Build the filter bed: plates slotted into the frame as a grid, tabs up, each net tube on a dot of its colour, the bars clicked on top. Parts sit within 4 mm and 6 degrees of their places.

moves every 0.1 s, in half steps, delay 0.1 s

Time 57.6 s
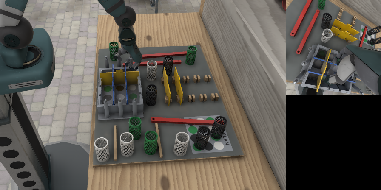C545 R489676467447583517581555479014t517521606i518558608m506544575e435549453

R610500491498480499500t501505500i501495500
R610500491498480499500t501505500i501495500
R609500493498480499500t500505500
R611500494498480499500t500505500
R611502494498478499500t500505500
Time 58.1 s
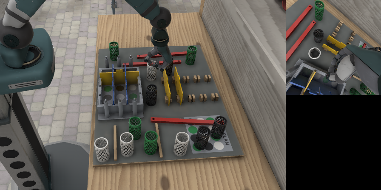C545 R518676464445583506583556493004t518529607i520551608m506544574e454561453

R606506491498480499500t500505500
R598514492498482499500t500505500
R567524496499486497500t500505500
R534532499t500505499
R512522499t500505499
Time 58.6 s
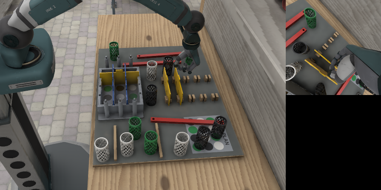C545 R544679462444583495582556507000t517536607i520551608m506544574e470581453

Rt500505499i500500499
Rt500505500
Rt500501499i500498498m500500498
R500500500500498500500t500494507i500497498m500500497
Rt499497513
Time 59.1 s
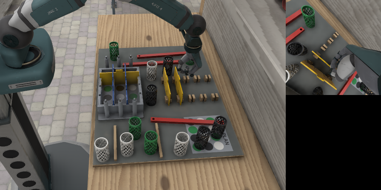C545 R546682462445583495583555507000t517541607i519552608m506544574e471583453

hold
Rt499500509
Rt499497506
Rt499496504
Rt499496503
